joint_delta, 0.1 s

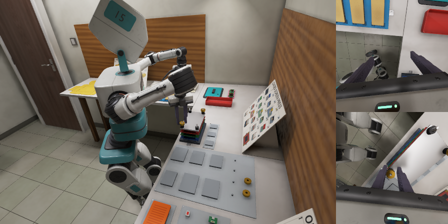R joints 118 20 -111 117 -70 70 -9, 338 -51 927, -1 -1 -100, 99 13 -1, 33. L joints 94 65 -78 111 97 -103 -55, 410 309 980, 0 0 -100, 97 -22 0, 122. Torso joints 326. Base. Camera 226 -939 1516, 4 86 -50, 99 -10 -9

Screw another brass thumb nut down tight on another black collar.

R505511501520495496511499 L500500500501500500501500 B500500500
